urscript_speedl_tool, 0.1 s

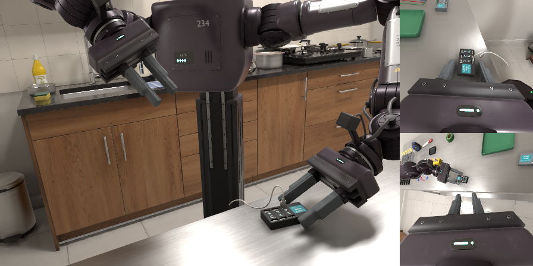R -69 97 501, 62 72 -30, -73 39 -56, 25. L 144 301 450, -84 50 -22, -25 0 97, 56. Camera 1177, -2 32 95, 100 6 0

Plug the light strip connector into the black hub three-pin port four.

speedl(in_tool([0.000, 0.000, 0.000, 0.00, 0.00, 0.00]), a=5) # right
rq_move(197) # right
speedl(in_tool([-0.010, -0.002, -0.056, 0.00, 0.00, 0.00]), a=5) # left
rq_move(125) # left
